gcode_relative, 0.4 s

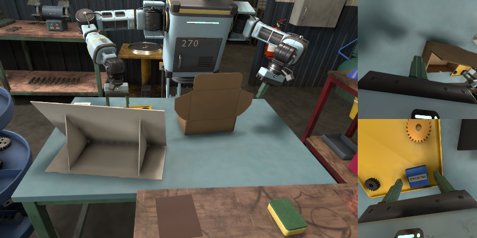R 315 -452 38, 10 0 -100, 6 -100 1, 81. L 504 198 176, 1 -31 -95, 6 -95 31, 0. Base. Camera 1366 -362 627, -83 18 -53, 18 98 6

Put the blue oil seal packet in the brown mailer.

T1 G91 G1 X-1.3 Y0.2 Z-15.8 A0.0 B0.1 C-0.5 S71.9
